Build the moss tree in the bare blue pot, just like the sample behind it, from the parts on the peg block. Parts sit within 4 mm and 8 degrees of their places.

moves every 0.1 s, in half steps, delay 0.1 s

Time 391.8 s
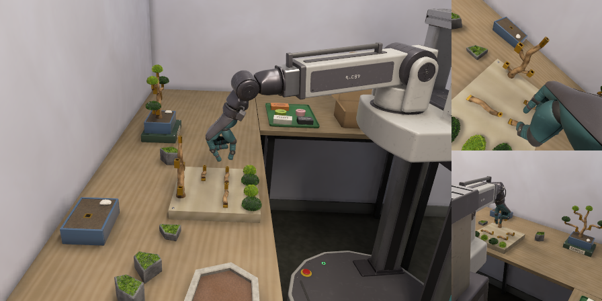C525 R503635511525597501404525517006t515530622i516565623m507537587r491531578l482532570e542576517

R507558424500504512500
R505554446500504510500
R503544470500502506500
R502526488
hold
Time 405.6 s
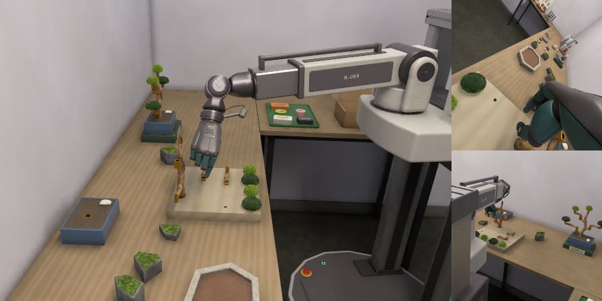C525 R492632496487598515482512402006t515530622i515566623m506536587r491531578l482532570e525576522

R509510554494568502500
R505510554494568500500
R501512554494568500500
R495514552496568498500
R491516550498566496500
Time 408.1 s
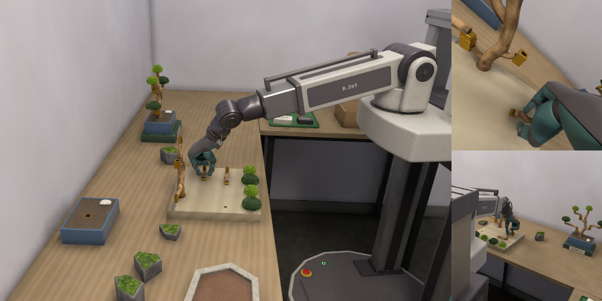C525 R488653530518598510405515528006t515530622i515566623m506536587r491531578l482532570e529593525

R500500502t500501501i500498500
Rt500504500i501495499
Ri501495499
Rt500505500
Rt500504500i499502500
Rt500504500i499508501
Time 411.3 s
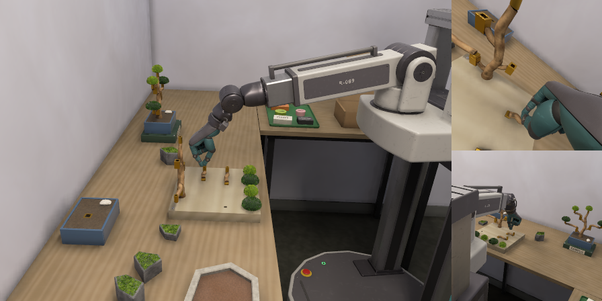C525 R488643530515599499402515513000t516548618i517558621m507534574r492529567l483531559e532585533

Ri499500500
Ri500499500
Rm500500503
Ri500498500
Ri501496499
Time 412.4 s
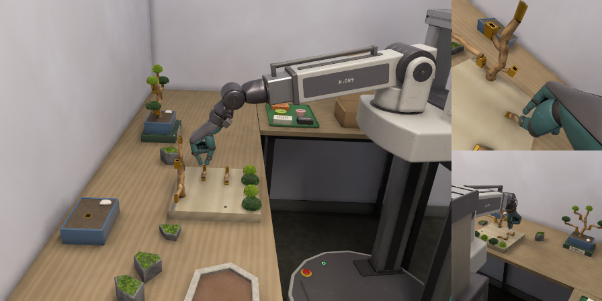C525 R488642529514599499401514509000t516542623i516563622m506536586r491531578l482532570e533584534

Rt499501499i501496499
Rt499499499i501496499
R498492500502504498500t499493499i500501500
R496482500508508498500t499489500i499506501
R494490500516518496500
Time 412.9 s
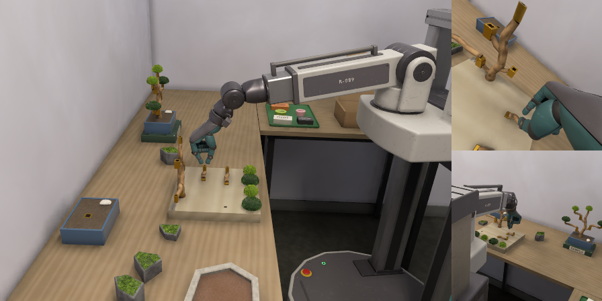C525 R488641529515599500402515512000t516537622i516561622m506536586r491531579l482532570e533583533

R492512500522530496500t500494500
R492528500520526496500
R494538502
R498532502
R500516502498498500500
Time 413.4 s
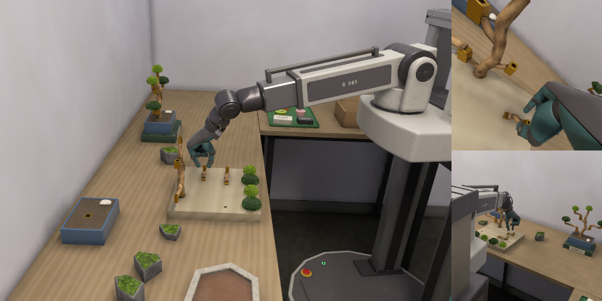C525 R487647530519598510406515530006t515530622i515566623m506536587r491531579l482532570e529588525

hold
hold
R498502502
R500512502
R502522502
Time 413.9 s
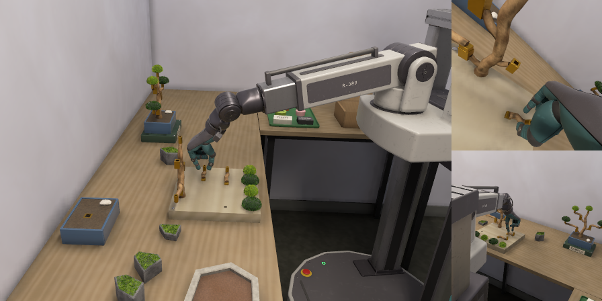C525 R487648530519598509405515529006t515530622i515566623m506536587r491531579l482532570e529589525

R502526502
R500524502
R500514502
hold
hold
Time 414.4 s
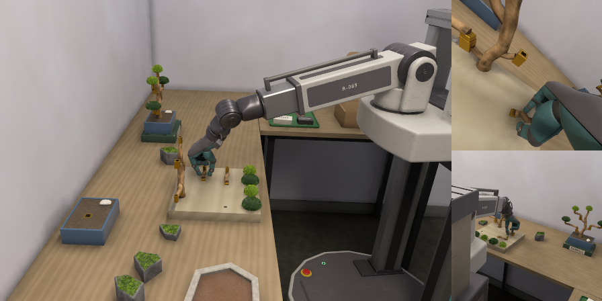C525 R488653530519598509405515529006t515530622i515566623m506536587r491531579l482532570e529593525

Rt500504500i500499500
Rt500506500i500498500
hold
Rt500505500i501496500
Rt500504500i501495499
Rt500504500
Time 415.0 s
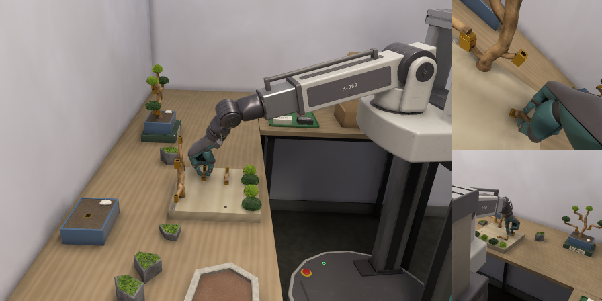C525 R488653530519598509405515529000t515536622i516563622m506536587r491531579l482532570e529593525

Rt500500499i499500500
Rt501512495i501487497m500499498r500500497l501500499
Rt503524488i504474491m501498496r500499496l501499497
Rt505532481i507465484m501498496r500499496l502499496
Ri506467485m501498496r500499496l502499496
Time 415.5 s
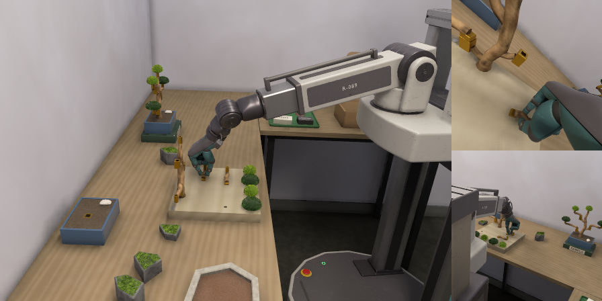C525 R488653530519598509405515529000t516539621i517560622m507535584r491530576l483531567e529593525

Rt504532482i505465483m500498496r500499496l502500496
Rm500498496r500499496l501499496
Rm500498496r500499496l501499496
Rm500499496r500499496l500499496
Rm500499496r500499496
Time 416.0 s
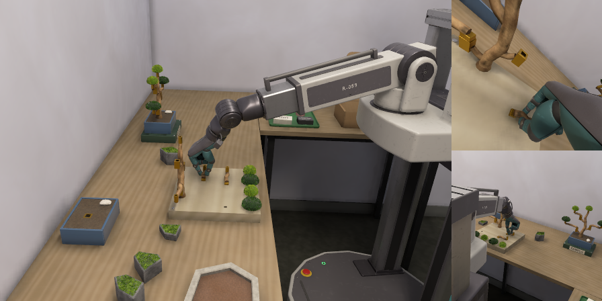C525 R488653530519598509405515529000t516539621i517560622m507533580r492529570l484530560e529593525

Rm500499496r500499496
R500502500m500499496r500499496l500501499
Rm500499496r500500496l501501499
Rm500499496
R500502500500498500500m501499496r500500497l500501499
hold
R500500502m500500497r500500497
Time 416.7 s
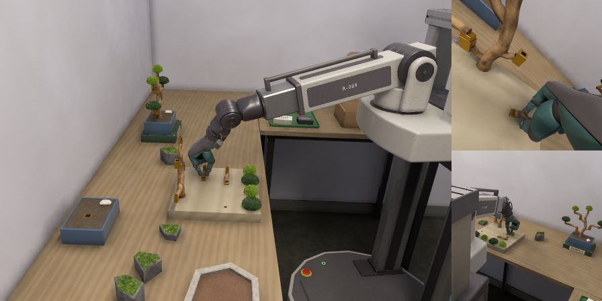C525 R488653530518598510405515528000t515539621i517560622m507532573r492528566l483531557e529593525

R500498504490500500500
R498496506480500500500
R498492506480500500500
R500488504486500502500
R500486504492500502500
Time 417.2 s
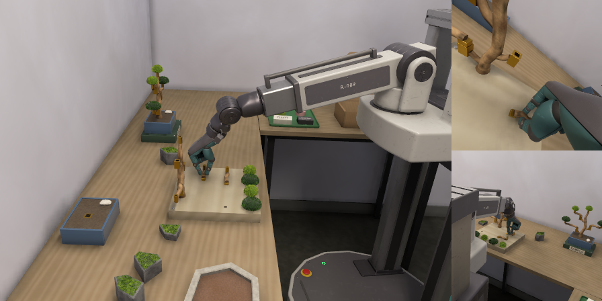C525 R488652530518598499405518527000t515539621i517560622m507532571r492528564l483531556e530592530

R500486504
R498482502502500498500
R498476498506498500500
R500470494502482502500
R502464490494464504500
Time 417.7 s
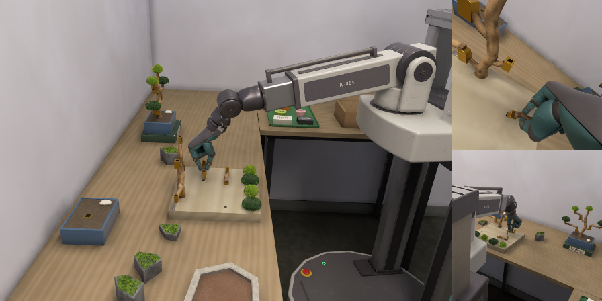C525 R488646530517598499404517524000t513539621i517560622m507532571r492528564l483531556e531587531

R500460486490448508500t509531482i506466483m500501499r500501498
R500458482488436512500
R502458478488432516500
R502458476488432518500t511532482i506467484
R502458474490430520500
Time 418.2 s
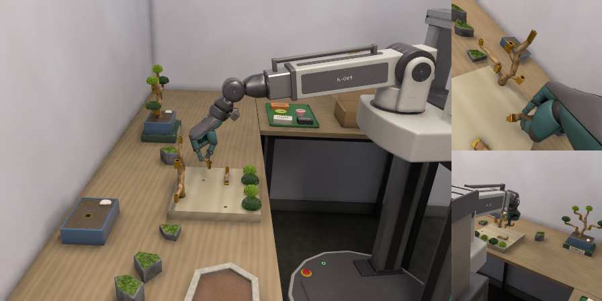C525 R488636526509600498403509477000t511539621i517559622m507533570r492529564l483531556e534581539

R500458474492430520500
R499458470494432522500
R499458468494434524500t511533481
R499458466496434526500
R499460466501434528500
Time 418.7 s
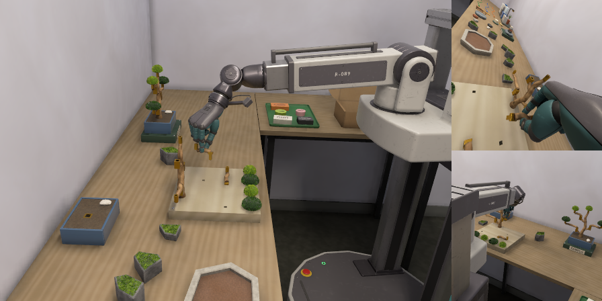C525 R488623517489599493442488420000t513539621i517559622m507533570r492529564l483531556e531574545

R497464466503434530500
R495464464505434530500
R491466464507436530500
R489470464511436530500
R487474466513438532500
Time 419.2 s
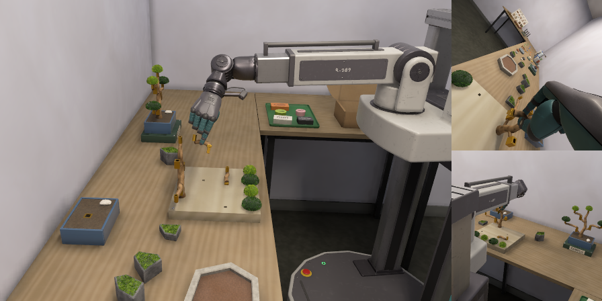C525 R487614508469594486496484401000t517538622i516559622m507533570r492529564l483531556e524569543

R485478468513438532500
R481482470515438532500
R475486470517440532500
R473492472517440532500
R472496475519440532500
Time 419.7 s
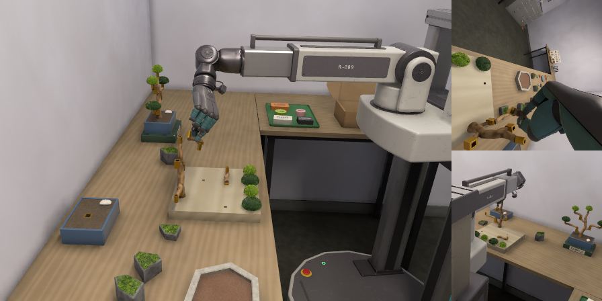C525 R481608498452584474558508419000t518538622i516559622m507533570r492529564l483531556e510562533

R470502475521442532500
R468508477519446532500
R474518482514458526500t503533481
R482524490510472518500
R490516496506486510500
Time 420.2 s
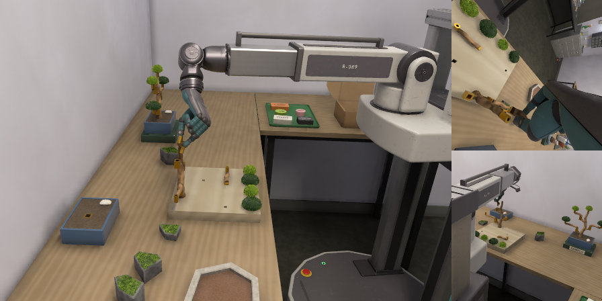C525 R474609491446575463581536455000t518538622i516559622m507533570r492529564l483531556e502560524

hold
R500500502500500500500
hold
R498500502500500500500
R500502498506494504500
R502504494510488506500
